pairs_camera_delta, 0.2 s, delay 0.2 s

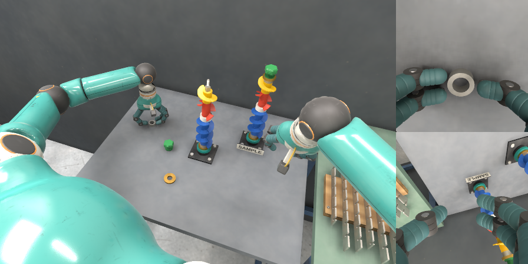R 209 38 641, 6 24 97, -87 -46 17, 33, tips 0 -25 145, 12 25 147, -12 24 146. L -185 -34 1073, -3 69 72, -96 19 -23, 30, tips 0 24 129, 12 -23 131, -12 -23 130. Base. Camera 763, 3 -69 -72

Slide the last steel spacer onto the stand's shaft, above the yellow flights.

R: position x=+0 y=+0 z=+0 grip=+1 thumb thumb_x=+0 thumb_y=+0 thumb_z=+0 index index_x=+0 index_y=+0 index_z=+0 middle middle_x=+0 middle_y=+0 middle_z=+0 | L: position x=+0 y=+2 z=+2 rotation rx=+0.1 ry=+0.1 rz=+0.0 grip=-7 thumb thumb_x=+0 thumb_y=-4 thumb_z=+0 index index_x=+0 index_y=+5 index_z=+0 middle middle_x=+0 middle_y=+5 middle_z=+0 | base forward=+0 left=+0 turn_left=+0.0
